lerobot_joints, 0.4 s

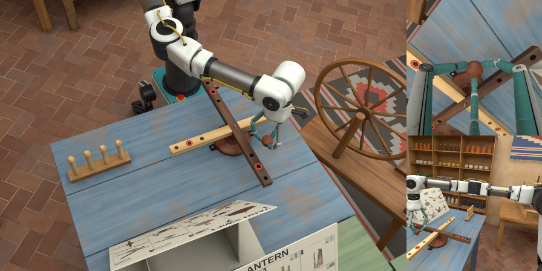R joints 93 13 -81 44 -98 94 -75, 715 -52 99, 0 0 -100, 26 -97 0, 30, tips 0 -20 198, 19 12 198, -19 12 198. Torso joints 275. Base. Camera 1230 -629 1187, -47 30 -83, 47 88 5
{"j1.pos": 92.8, "j2.pos": 13.3, "j3.pos": -81.1, "j4.pos": 44.1, "j5.pos": -98.0, "j6.pos": 93.7, "j7.pos": -74.8, "grip.pos": 17, "thumb_x.pos": 0.0, "thumb_y.pos": -20.4, "thumb_z.pos": 197.7, "index_x.pos": 18.9, "index_y.pos": 11.7, "index_z.pos": 198.3, "middle_x.pos": -19.0, "middle_y.pos": 11.5, "middle_z.pos": 198.5, "t1.pos": 274.7, "forward.pos": 0.0, "left.pos": 0.0, "turn_left.pos": 0.0}

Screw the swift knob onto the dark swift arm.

{"j1.pos": 95.0, "j2.pos": 20.0, "j3.pos": -80.4, "j4.pos": 56.0, "j5.pos": -95.8, "j6.pos": 97.4, "j7.pos": -88.6, "grip.pos": 9, "thumb_x.pos": 0.0, "thumb_y.pos": 3.5, "thumb_z.pos": 189.7, "index_x.pos": -13.0, "index_y.pos": -7.8, "index_z.pos": 183.9, "middle_x.pos": 13.9, "middle_y.pos": -8.3, "middle_z.pos": 183.5, "t1.pos": 274.6, "forward.pos": 0.0, "left.pos": 0.2, "turn_left.pos": 0.0}
